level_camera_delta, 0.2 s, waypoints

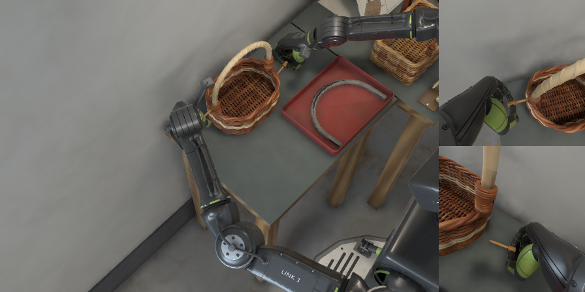R 132 1332 976, -16 97 -16, -75 -2 66, 2, tips 18 34 106, 19 57 108, 6 45 63, -10 42 57, -22 42 51. L -104 1234 736, 46 86 20, 74 -25 -62, 2, tips 18 -34 106, 19 -56 108, 6 -45 62, -10 -43 56, -22 -42 51. Camera 2088, -4 88 47, 100 5 0

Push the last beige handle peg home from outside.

R501487499497501499498t500503498i501496498m500501499r499501499l500500500 L500500500500500500498t501495498i501504498m500500500r500501500l501500500
